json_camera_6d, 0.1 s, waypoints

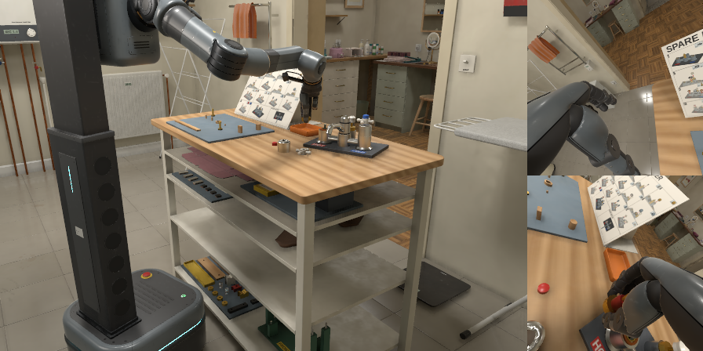R 150 -207 1572, 0 95 32, 9 -32 94, 23, tips 17 26 123, 25 66 125, 6 65 125, -13 42 57. L -315 -642 2025, 1 94 33, -46 30 -83, 96, tips 17 13 122, 29 -106 123, 6 -107 125, -18 -107 121. Base. Camera 1288, -1 -94 -34
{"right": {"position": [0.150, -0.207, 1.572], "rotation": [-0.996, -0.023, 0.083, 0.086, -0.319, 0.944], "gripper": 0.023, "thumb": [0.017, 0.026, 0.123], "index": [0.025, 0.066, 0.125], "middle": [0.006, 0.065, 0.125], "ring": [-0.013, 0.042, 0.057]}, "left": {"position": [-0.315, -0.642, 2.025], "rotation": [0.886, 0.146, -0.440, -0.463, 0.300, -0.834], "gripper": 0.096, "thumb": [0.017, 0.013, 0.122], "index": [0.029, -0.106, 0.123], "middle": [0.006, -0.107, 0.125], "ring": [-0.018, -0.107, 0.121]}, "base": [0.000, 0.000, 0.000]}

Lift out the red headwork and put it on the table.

{"right": {"position": [0.125, -0.177, 1.588], "rotation": [-0.997, -0.020, 0.074, 0.076, -0.322, 0.944], "gripper": 0.009, "thumb": [0.018, 0.039, 0.120], "index": [0.024, 0.059, 0.123], "middle": [0.006, 0.059, 0.122], "ring": [-0.013, 0.041, 0.058]}, "left": {"position": [-0.315, -0.642, 2.026], "rotation": [0.886, 0.138, -0.443, -0.463, 0.301, -0.833], "gripper": 0.096, "thumb": [0.017, 0.013, 0.122], "index": [0.029, -0.106, 0.123], "middle": [0.006, -0.107, 0.125], "ring": [-0.018, -0.107, 0.121]}, "base": [0.000, 0.000, 0.000]}
